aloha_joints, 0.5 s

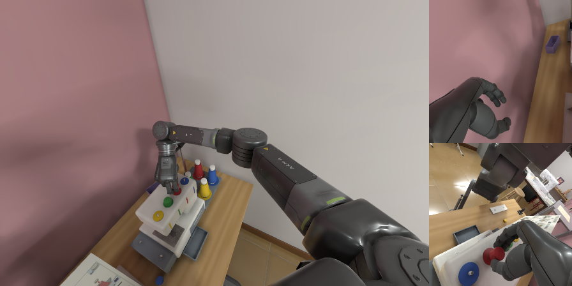R joints 80 4 -87 56 -65 101 69, 432 12 284, 0 0 -100, -96 26 0, 20, tips 15 28 124, 24 62 126, 6 63 125, -10 43 56, -22 42 50. L joints 85 124 -84 126 92 -53 3, 251 501 381, 0 0 -100, -100 0 0, 28, tips 16 -25 124, 24 -68 125, 7 -68 125, -10 -40 66, -21 -39 59. Torso joints 399. Base. Camera 71 -25 781, 72 -26 -64, -33 -94 0
[1.480, 2.168, -1.462, 2.205, 1.599, -0.920, 0.055, 0.29, 0.016, -0.025, 0.124, 0.024, -0.068, 0.125, 0.007, -0.068, 0.125, -0.010, -0.040, 0.066, -0.021, -0.039, 0.059, 1.392, 0.075, -1.514, 0.971, -1.142, 1.757, 1.201, 0.21, 0.015, 0.028, 0.124, 0.024, 0.062, 0.126, 0.006, 0.063, 0.125, -0.010, 0.043, 0.056, -0.022, 0.042, 0.050, 0.399, 0.000, 0.000, 0.000]

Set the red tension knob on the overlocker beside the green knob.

[1.480, 2.168, -1.462, 2.205, 1.599, -0.920, 0.055, 0.29, 0.016, -0.025, 0.124, 0.024, -0.067, 0.125, 0.007, -0.068, 0.125, -0.010, -0.041, 0.066, -0.021, -0.039, 0.059, 1.382, 0.067, -1.524, 0.957, -1.149, 1.754, 1.194, 0.05, 0.017, 0.042, 0.120, 0.023, 0.054, 0.123, 0.006, 0.056, 0.123, -0.010, 0.043, 0.056, -0.021, 0.041, 0.051, 0.399, 0.000, 0.000, 0.000]
